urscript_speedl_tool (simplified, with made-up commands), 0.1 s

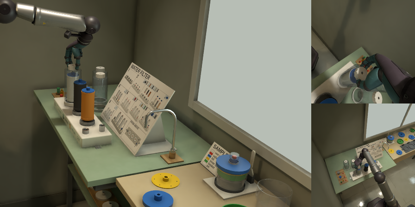R -339 505 1759, 1 100 0, -70 0 72, 38, tips 15 20 124, 24 74 126, 6 72 126, -10 40 66, -22 39 60. Base. Camera 744, 3 35 94, 100 -8 0

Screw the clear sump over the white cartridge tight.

speedl(in_tool([0.006, 0.011, 0.002, 0.05, -0.06, 1.89]), a=5)
rq_move(198)
set_thumb([0.010, -0.067, 0.001])
set_index([0.000, 0.000, 0.000])
set_middle([0.000, 0.000, 0.000])
set_ring([0.000, 0.000, 0.000])
set_little([0.000, 0.000, 0.000])
set_base([0.000, 0.000, 0.00])
